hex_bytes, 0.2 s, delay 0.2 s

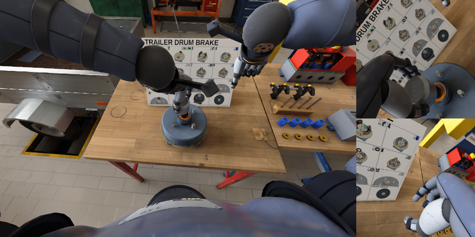R 198 301 359, 0 100 0, 54 0 84, 19, tips 15 24 124, 15 71 126, 6 44 74, -10 40 66, -21 39 60. L 12 340 293, -1 100 0, -39 -1 -92, 49, tips 15 -13 124, 24 -77 125, 6 -78 125, -10 -42 56, -22 -42 51. Base. Head -7 56. Camera 1393, 0 83 56, 100 0 0

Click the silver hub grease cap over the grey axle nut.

800800800800800800D0480080080080080080080080080080080080080080080080A7FF8058017FC7EEA5E800800800800800800800800800800800800800800800800800800800800
